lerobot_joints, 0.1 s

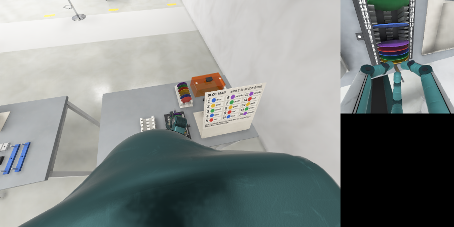R joints 30 -9 116 22 -95 100, 320 -144 942, -6 -32 -95, -62 -73 29, 20, tips 0 -19 153, 16 9 153, -16 9 153. Torso joints 845. Base. Camera 91 -17 1720, 44 -13 -89, -28 -96 0
{"j1.pos": 30.3, "j2.pos": -8.6, "j3.pos": 116.0, "j4.pos": 22.1, "j5.pos": -95.4, "j6.pos": 99.8, "grip.pos": 14, "thumb_x.pos": 0.0, "thumb_y.pos": -18.7, "thumb_z.pos": 152.7, "index_x.pos": 15.7, "index_y.pos": 9.1, "index_z.pos": 152.6, "middle_x.pos": -16.0, "middle_y.pos": 9.2, "middle_z.pos": 152.9, "t1.pos": 844.8, "forward.pos": 0.0, "left.pos": 0.0, "turn_left.pos": 0.0}

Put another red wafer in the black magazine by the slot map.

{"j1.pos": 38.2, "j2.pos": -12.1, "j3.pos": 124.8, "j4.pos": 26.9, "j5.pos": -94.8, "j6.pos": 110.0, "grip.pos": 13, "thumb_x.pos": 0.0, "thumb_y.pos": -18.7, "thumb_z.pos": 152.9, "index_x.pos": 15.9, "index_y.pos": 9.0, "index_z.pos": 153.0, "middle_x.pos": -15.9, "middle_y.pos": 9.1, "middle_z.pos": 153.0, "t1.pos": 844.8, "forward.pos": 0.0, "left.pos": 0.0, "turn_left.pos": 0.0}
